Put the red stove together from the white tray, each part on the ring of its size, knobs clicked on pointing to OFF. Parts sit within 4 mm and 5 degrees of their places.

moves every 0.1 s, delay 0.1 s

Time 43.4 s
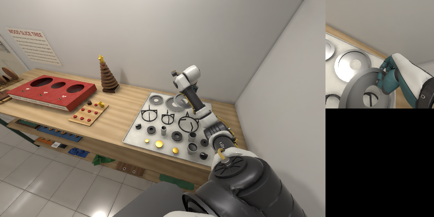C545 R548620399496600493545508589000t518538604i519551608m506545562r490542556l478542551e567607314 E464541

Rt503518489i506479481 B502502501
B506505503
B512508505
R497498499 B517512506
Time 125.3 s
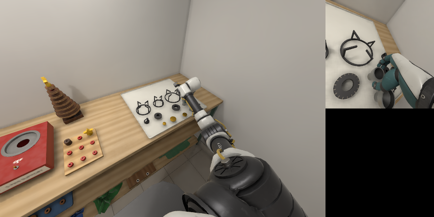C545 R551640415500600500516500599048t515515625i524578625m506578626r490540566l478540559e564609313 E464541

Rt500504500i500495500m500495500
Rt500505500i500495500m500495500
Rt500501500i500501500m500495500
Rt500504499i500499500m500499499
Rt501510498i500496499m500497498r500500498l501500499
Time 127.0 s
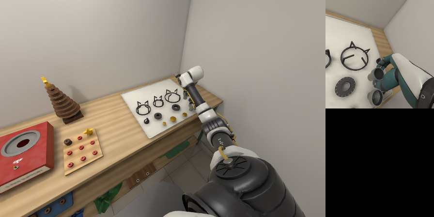C545 R549621415500600500514500599037t515520624i524573626m506572625r491541557l479541552e564603318 E464541

R450487505500489500500
R450494505500490500500r500502499
R463496503500494500500
R481498501500497500500
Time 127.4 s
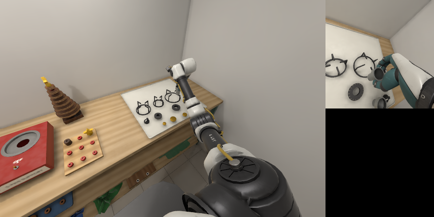C545 R533614417500600500501500600037t515520624i524573625m506572625r490542556l478542551e549602322 E464541

R495498499
R500498498
hold
hold
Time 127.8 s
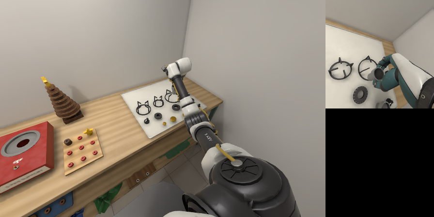C545 R528614418500600500498500600037t515520624i524573625m506572625r490543556l478542551e545601323 E464541

B500503505
B500509515
B500515527
B499521537
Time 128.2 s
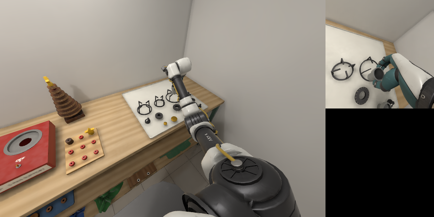C545 R527614417500600500498500600037t515520624i524573625m506572625r490543556l478542551e543601323 E464541

B499527547
R500497498 B499533556
B498537564
B497540571
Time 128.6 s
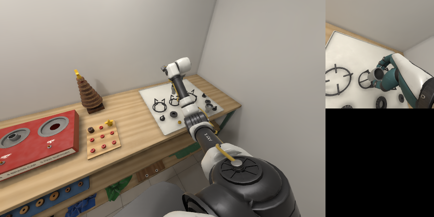C545 R527614417500600500498500600037t515520624i524573625m506572625r490543556l478542551e540601322 E464541

B497543577
B497545580
B497547582
B496547582
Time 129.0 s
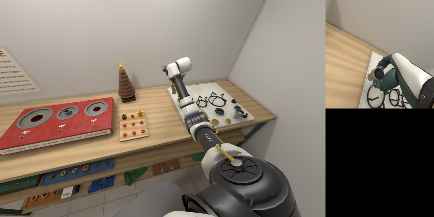C545 R528614417500600500498500600037t515520624i524573625m506572625r490543556l478542551e544601323 E464541

B496547582
B497545579
B497543577
B497540570
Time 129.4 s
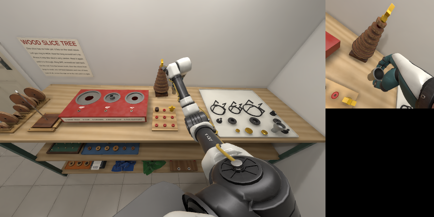C545 R528614417500600500498500600037t515520624i524573625m506572625r490543556l478542551e540601323 E464541

B498536563
Rt500515497 B499531555
B499526547
B499521537
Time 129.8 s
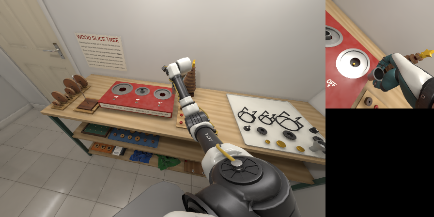C545 R529614418500600500498500600037t515520624i524573625m506572625r490543556l478542551e546601323 E464541

B499514525
B500508515
hold
hold
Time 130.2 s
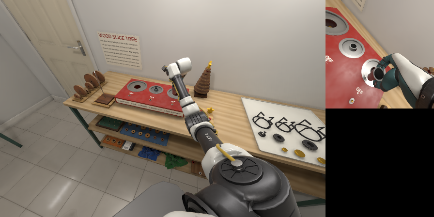C545 R529614418500600500498500600037t515520624i524573625m506572625r490543556l478542551e546601324 E464541

hold
hold
hold
hold
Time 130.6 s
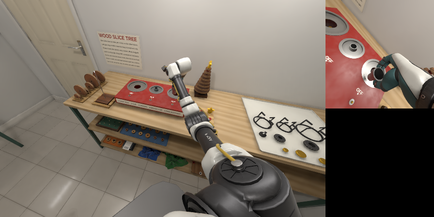C545 R528614418500600500498500600037t515520624i524573625m506572625r490543556l478542551e544601323 E464541

hold
hold
R504498506
R507498513500501500500
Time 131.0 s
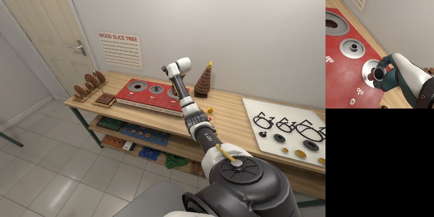C545 R528614418500600500498500600037t515520624i524573625m506572625r490543556l478542551e545601323 E464541

R510497518
R509498517500501500500
R507497511
R503497504
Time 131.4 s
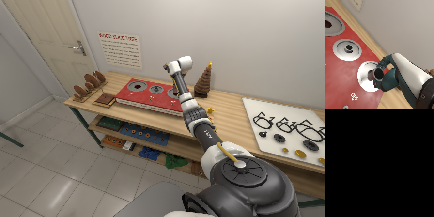C545 R531614424500600499499501600037t515520624i524573625m506572625r490543556l478542551e542596326 E464541

hold
hold
hold
R503510505
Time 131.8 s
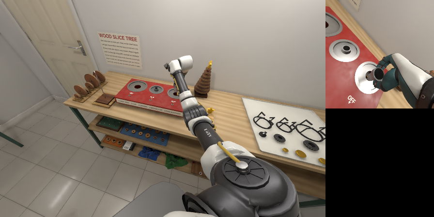C545 R532614425500600500499500600037t515520624i524573625m506572625r490543556l478542551e542595327 E464541

R505522510
R506535511
R504538507
R502535502
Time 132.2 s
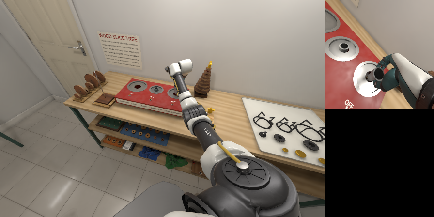C545 R533622429500600499499501600037t515520624i524573625m506572625r490543556l478542551e541594327 E464541

R500526499
R499517498
R499510498
R500504498
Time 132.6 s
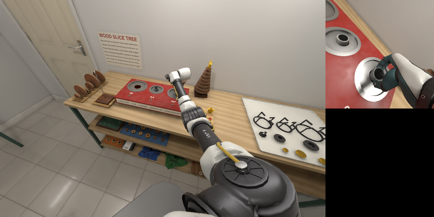C545 R534633430500600500499500600037t515520624i524573625m506572625r490543556l478542551e540597326 E464541

hold
hold
hold
hold
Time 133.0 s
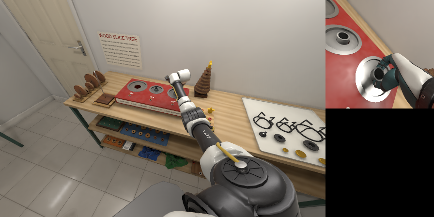C545 R534635430500600500499500600037t514520624i524573625m506572625r490543556l478542551e540597326 E464541

Rt501511498i499494499m500494498
Rt500504500i500498500m500498500
Rt500499500i500501500m500501500
Rt500497500i500503500m500503500
Rt500496500i500505500m500505500
Rt500491500i500510500m500511500r500498504l500499504
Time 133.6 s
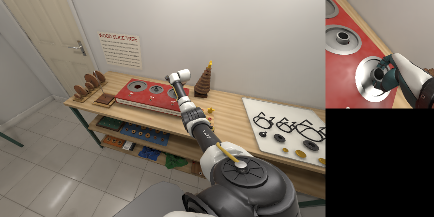C545 R534635430500600500499500600043t514517625i524575625m506575625r490543556l478542551e540597326 E464541

Rt501493500i500507500m500508500r500499504l500499503
Rr500498507l501498505
Ri500501500r500499504l500500503
Rr500500503l500500503
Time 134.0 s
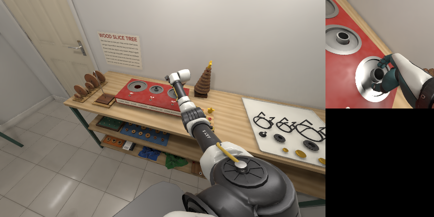C545 R534635430500600500499500600058t515510625i524583625m506583625r490541562l479540555e540597326 E464541

R499497498r500500502l500500503
R499489498r500500502l500500502
R500478497r500500502
R502465490500497500500r500500502l501500501
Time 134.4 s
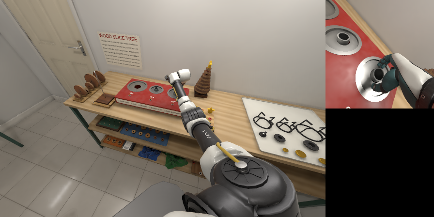C545 R534633430500600500499500600059t515510625i524583625m506583625r490541565l478540558e540597326 E464541

R503460481500494500500
R504469471500493500500
R504482466500494500500l500499501
R503493473500496500500
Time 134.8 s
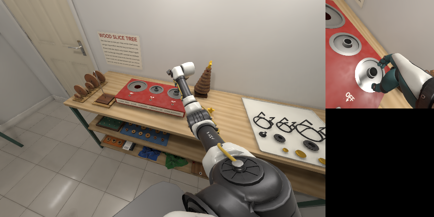C545 R535621423500600500493500600059t515510625i524583625m506583625r490541566l479540559e547599324 E464541

R501497486
hold
hold
hold
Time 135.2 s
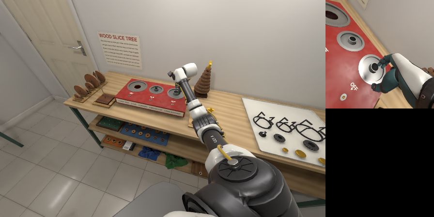C545 R535621418500600500490500600059t515510625i524583625m506583625r490541566l479539560e554603321 E464541

B499499498
B498495491
B495490480
B492484469
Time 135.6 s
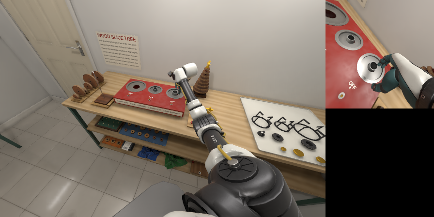C545 R536621418500600500490500600059t515510625i524583625m506583625r490541566l479539560e555603321 E464541

B490479459
B487474449
B485470441
B482466434
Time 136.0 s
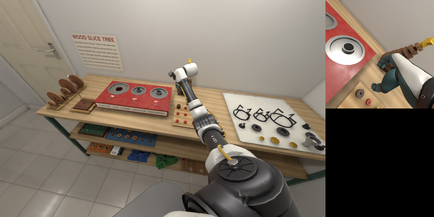C545 R536621418500600500490500600059t515510625i524583625m506583625r490541566l479539560e551603321 E464541

B481464428
B479461423
B478459419
B477458417
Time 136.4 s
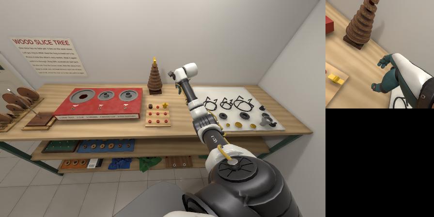C545 R536621418500600500490500600059t515510625i524583625m506583625r490541566l479539560e549603321 E464541

B478459417
B478459417
B478460419
B479462425
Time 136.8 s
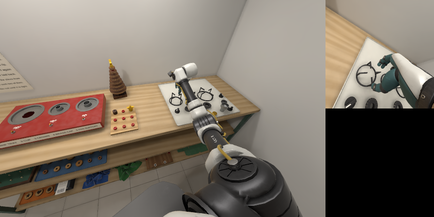C545 R535621418500600500490500600059t515510625i524583625m506583625r490541566l479539560e549603321 E464541

B481465429
B483468437
B485471443
B488476453
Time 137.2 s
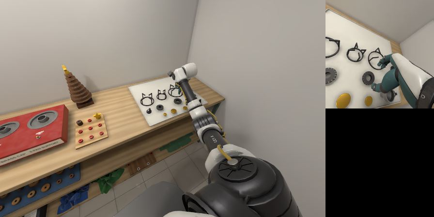C545 R535621418500600500490500600059t515510625i524583625m506583625r490541566l479539560e550603321 E464541

B491481461
B493486472
B496491482
hold
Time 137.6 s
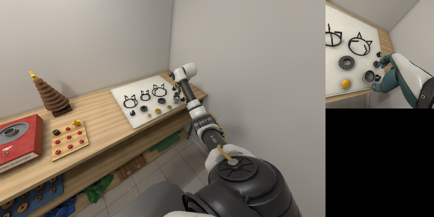C545 R535621418500600500490500600059t515510625i524583625m506583625r490541566l479539560e553603321 E464541

hold
hold
hold
hold
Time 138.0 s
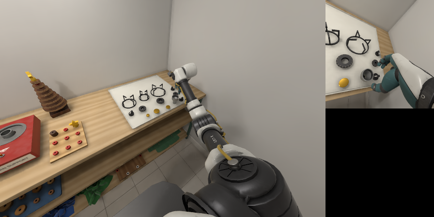C545 R535621418500600500490500600059t515510625i524583625m506583625r490541566l479539560e554603321 E464541

R501501499t500499500i500502500m500501500
R495516501500498500500t500496500i500505500m500505500
R490532502500496500500
R490540502t500497500
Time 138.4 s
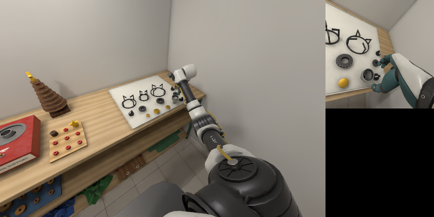C545 R534624419500600500489500599064t515508625i524587625m506586625r490541566l479539560e553603321 E464541

R495537500
R499527499
R500518498
hold
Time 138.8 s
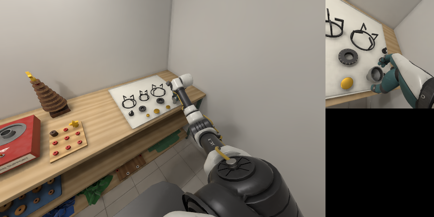C545 R532638419500600500487500599067t515506625i524588625m506588625r490541566l479539560e551607318 E464541

hold
R499498499
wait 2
Rt500504500i500495500m500495500
hold
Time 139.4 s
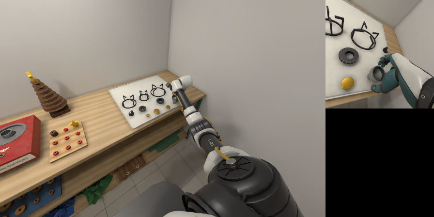C545 R532640419500600500487500599067t515506625i524588625m506588625r490541566l479539560e550608318 E464541

Rt500504500i500495500m500495500
Rt500503500i500495500m500495500
Rt500504500i500495500m500495500
Ri500495500m500495500
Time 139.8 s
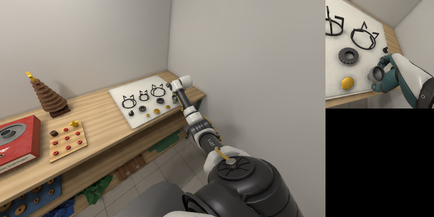C545 R532640419500600500487500599057t515510625i524582625m506582626r490541566l479539560e550608318 E464541

Rt500504500i500495500m500495500
Rt500504500i500495500m500495500
Rt500500499i500499500m500499500
Rt500506499i499498499m500498499r500500499l500500499
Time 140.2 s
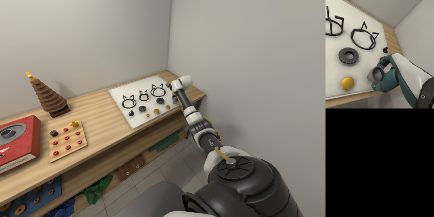C545 R532640419500600500487500599049t515512625i524577626m506577626r490541566l479539560e550608318 E464541

Rt501512499i499495499m500496498r500500497l501500497
Rt501516498i499493499m500494498
Rr500500497l501501497
Rt501515498i499491499m500492498r500500497l501500497
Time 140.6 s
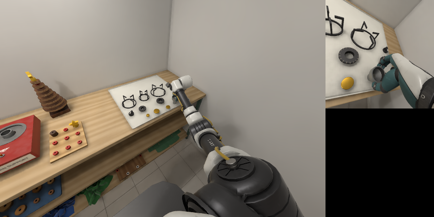C545 R532640419500600500487500599048t515514624i524577625m506576625r490541564l479539558e550608318 E464541

R500492498r500500497l500500498
R500484499r500500497l500500498
R500470499
R500456499t500515498r500501497l500501498
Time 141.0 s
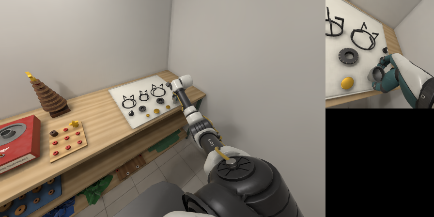C545 R532638419500600500487500599047t515514624i524577625m506576625r490540560l479539555e551608318 E464541

R496447496
R488445493500501500500
R475457488r499501498l500501498
R461472483500502500500
